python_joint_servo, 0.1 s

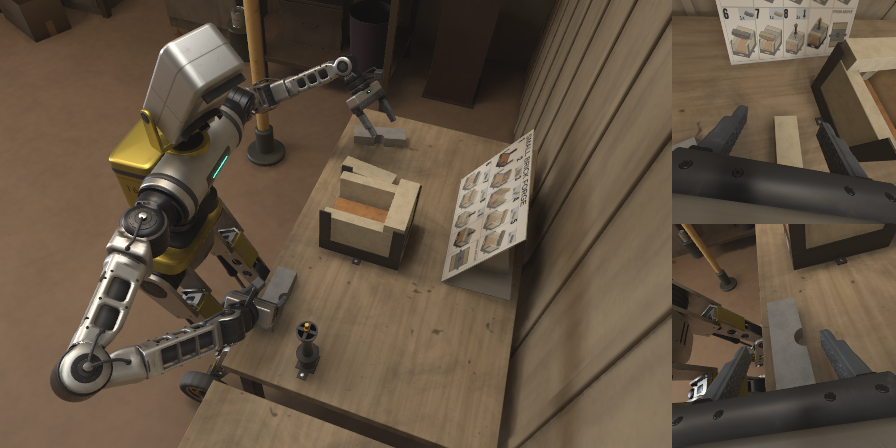R joints 79 85 -113 135 -63 31 -70, 264 -147 106, 3 79 -62, 100 -4 0, 83. L joints -16 53 44 108 85 -79 150, 407 464 207, 68 -31 -66, -42 -91 -1, 83. Torso joints 398. Base. Camera 583 -723 1193, -16 61 -78, 96 29 3
right.servo_j([1.384, 1.476, -1.980, 2.349, -1.094, 0.548, -1.228])
right.gripper.move(0.083)
left.servo_j([-0.276, 0.931, 0.776, 1.888, 1.487, -1.371, 2.613])
left.gripper.move(0.083)
torso.move(0.398)
base.move(0.000, 0.000, 0.000)

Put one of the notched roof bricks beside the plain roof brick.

right.servo_j([1.384, 1.475, -1.980, 2.349, -1.096, 0.548, -1.225])
left.servo_j([-0.344, 0.819, 0.873, 1.890, 1.390, -1.337, 2.619])
